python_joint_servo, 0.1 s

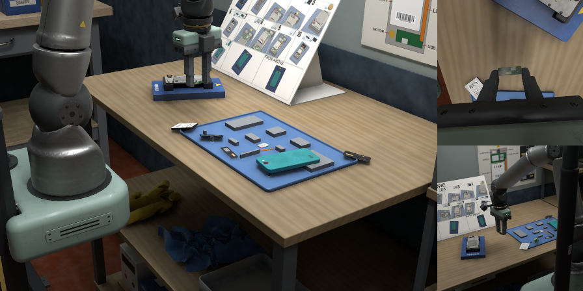R joints -2 8 17 121 -3 52 -76, 412 120 84, 0 0 -100, 99 12 -1, 37. Torso joints 382. Camera -277 -1045 531, 49 77 -42, 84 -54 0
arm.servo_j([-0.036, 0.140, 0.300, 2.115, -0.057, 0.900, -1.322])
arm.gripper.move(0.037)
torso.move(0.382)

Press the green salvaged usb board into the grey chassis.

arm.servo_j([-0.069, 0.184, 0.366, 2.065, -0.075, 0.910, -1.539])
arm.gripper.move(0.033)
